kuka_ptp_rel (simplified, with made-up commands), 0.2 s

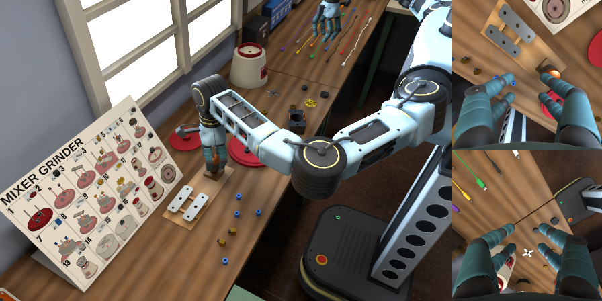R joints 68 75 -57 110 -91 103 68, 430 -354 201, 0 0 -100, -83 56 0, 36, tips 19 -26 131, 19 26 131, -19 26 131, -19 -26 131. L joints 74 65 -72 90 -96 94 -26, 497 379 141, 0 -1 -100, 66 -75 0, 39, tips 19 28 131, 19 -28 131, -19 -28 131, -19 28 131. Torso joints 668. Base. Camera 148 926 815, 35 -62 -70, -87 -49 0

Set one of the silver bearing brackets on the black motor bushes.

R: GRIP(35.8)
L: PTP_REL {A1 -1.59, A2 0.32, A3 -0.19, A4 -1.92, A5 -0.63, A6 -2.09, A7 6.13}
L: GRIP(39.4)
